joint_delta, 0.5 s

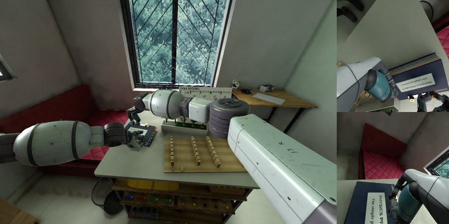R joints 116 3 -96 60 78 -46 18, 891 241 65, 0 0 -100, 71 70 0, 5, tips 25 40 133, 27 74 135, 9 56 79. L joints 112 57 -99 119 -134 47 73, 764 167 76, 94 -25 -25, 30 19 94, 0, tips 22 -43 153, 24 -73 155, 9 -54 93. Torso joints 381. Base. Head 0 32. Camera 241 -1 573, 85 0 -53, 0 -100 0

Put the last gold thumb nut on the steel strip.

R498499501496501500497495t501505498i501496498m500500500 L494499498497491496504508t500500500i498484503m500500500 E500501
